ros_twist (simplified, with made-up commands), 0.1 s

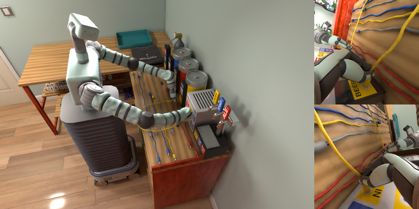R 579 -220 50, 37 1 -93, -21 97 -7, 1, tips 13 30 105, 21 43 106, 6 44 105. L 580 -29 53, 36 -2 -93, 23 97 7, 0, tips 15 -33 104, 20 -41 105, 7 -45 104. Base. Camera 207 -1023 1114, 15 67 -72, 97 -23 -1

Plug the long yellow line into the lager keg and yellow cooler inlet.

right_twist: {linear: {x: 0.004, y: 0.003, z: 0.004}, angular: {x: 0.00, y: 0.00, z: 0.00}}
right_gripper: {position: 0.000}
right_thumb: {thumb_x: 0.000, thumb_y: 0.000, thumb_z: 0.000}
right_index: {index_x: 0.000, index_y: 0.000, index_z: 0.000}
right_middle: {middle_x: 0.000, middle_y: 0.000, middle_z: 0.000}
left_twist: {linear: {x: 0.015, y: 0.002, z: 0.009}, angular: {x: 0.00, y: 0.00, z: 0.00}}
left_gripper: {position: 0.000}
left_thumb: {thumb_x: 0.000, thumb_y: 0.000, thumb_z: 0.000}
left_index: {index_x: 0.000, index_y: 0.000, index_z: 0.000}
left_middle: {middle_x: 0.000, middle_y: 0.000, middle_z: 0.000}
cmd_vel: {linear: {x: 0.000, y: 0.000}, angular: {z: 0.00}}
